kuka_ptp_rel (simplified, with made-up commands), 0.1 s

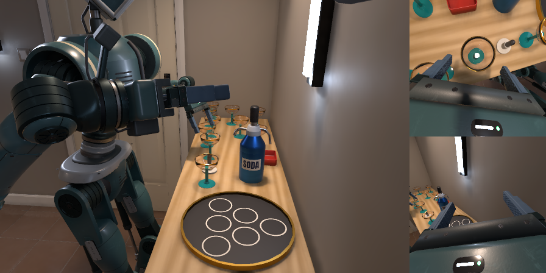R joints -7 59 45 108 -54 66 -59, 418 -396 480, 68 73 -7, 71 -64 28, 110. L joints -43 35 39 138 -121 80 -18, 271 372 148, 41 -16 -90, -39 -92 -1, 110. Torso joints 483. Base. Camera 517 -821 588, -19 91 -37, 98 20 -1

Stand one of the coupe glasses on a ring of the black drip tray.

R: PTP_REL {A1 0.02, A2 0.03, A3 -0.06, A4 -0.02, A5 0.00, A6 -0.04, A7 0.00}
L: PTP_REL {A1 1.13, A2 0.37, A3 -2.21, A4 -0.90, A5 -1.41, A6 -0.67, A7 0.52}
